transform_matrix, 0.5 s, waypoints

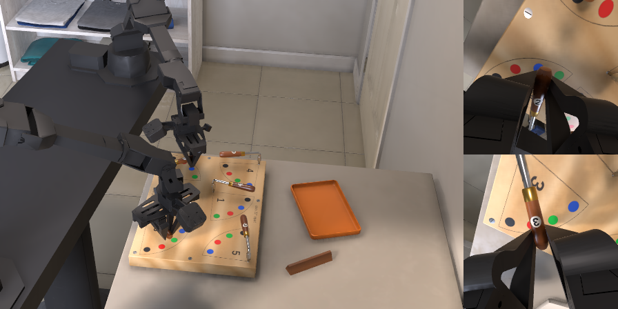R 408 -234 32, -1 1 -100, 60 80 0, 12. L 383 34 26, 1 -1 -100, 58 -81 1, 11. Camera 742 -1190 1034, -16 78 -61, 97 22 3
right matrix: -0.799 0.602 -0.006 0.408 0.602 0.799 0.008 -0.234 0.010 0.003 -1.000 0.032; gripper: 0.012
left matrix: 0.813 0.582 0.010 0.383 0.582 -0.813 -0.010 0.034 0.002 0.014 -1.000 0.026; gripper: 0.011

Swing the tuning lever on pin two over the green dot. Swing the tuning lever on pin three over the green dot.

right matrix: -0.930 0.367 -0.011 0.421 0.367 0.930 0.001 -0.214 0.011 -0.004 -1.000 0.033; gripper: 0.009
left matrix: 0.970 0.236 0.059 0.398 0.241 -0.967 -0.081 0.005 0.038 0.093 -0.995 0.025; gripper: 0.008
